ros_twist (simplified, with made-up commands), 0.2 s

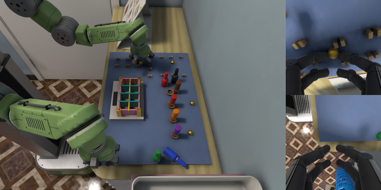R 422 -321 998, 0 0 -100, 100 1 0, 11, tips 18 -14 147, 18 13 146, -18 14 146, -18 -14 146. L 549 214 899, 11 29 -95, -93 36 0, 15, tips 18 15 131, 18 -16 131, -18 -15 130, -18 15 130. Base. Camera 531 -461 1570, 2 55 -83, 100 -1 2

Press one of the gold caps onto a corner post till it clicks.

right_twist: {linear: {x: 0.000, y: 0.000, z: 0.000}, angular: {x: 0.00, y: 0.00, z: 0.00}}
right_gripper: {position: 0.011}
right_thumb: {thumb_x: 0.000, thumb_y: 0.000, thumb_z: 0.000}
right_index: {index_x: 0.000, index_y: 0.000, index_z: 0.000}
right_middle: {middle_x: 0.000, middle_y: 0.000, middle_z: 0.000}
right_ring: {ring_x: 0.000, ring_y: 0.000, ring_z: 0.000}
left_twist: {linear: {x: 0.000, y: 0.000, z: 0.000}, angular: {x: 0.00, y: 0.00, z: 0.00}}
left_gripper: {position: 0.014}
left_thumb: {thumb_x: 0.000, thumb_y: 0.022, thumb_z: 0.004}
left_index: {index_x: 0.000, index_y: -0.014, index_z: -0.003}
left_middle: {middle_x: 0.000, middle_y: 0.014, middle_z: 0.005}
left_ring: {ring_x: 0.000, ring_y: -0.017, ring_z: 0.005}
cmd_vel: {linear: {x: 0.000, y: 0.000}, angular: {z: 0.00}}
